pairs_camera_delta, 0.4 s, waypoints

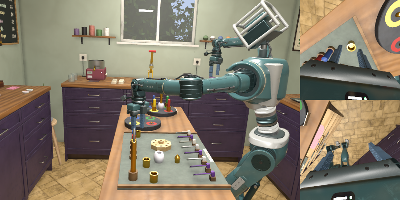R 445 -179 1733, -4 97 24, 58 -17 80, 110. L -60 131 1223, -4 97 23, 65 -15 74, 47. Base. Camera 1368, 4 -97 -24

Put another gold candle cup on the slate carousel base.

L: position x=+0 y=+23 z=+11 | base forward=+0 left=+0 turn_left=+0.0
